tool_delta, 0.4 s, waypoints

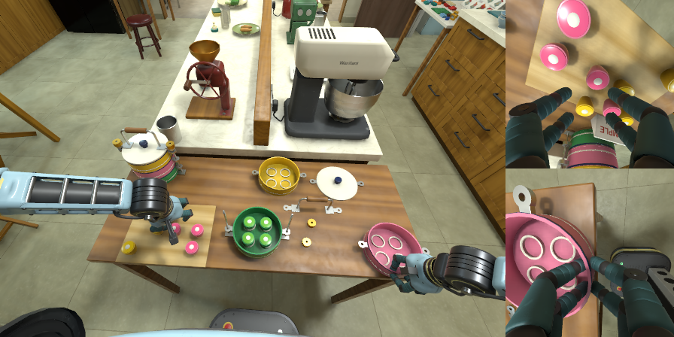R 406 648 128, 2 99 17, -9 17 -98, 0, tips 18 -5 130, 19 7 130, -19 6 130, -19 -6 130. L -237 597 272, -13 96 25, -89 0 -45, 44, tips 19 30 131, 19 -30 131, -19 -29 131, -19 30 131. Base. Head 4 53. Camera 683, 0 80 61, 100 0 0

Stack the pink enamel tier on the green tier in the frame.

R404419414501499500500t500528481i500462468m500462469r500538468 L500500500t500500500i500500500m500500500r500500500 E500500
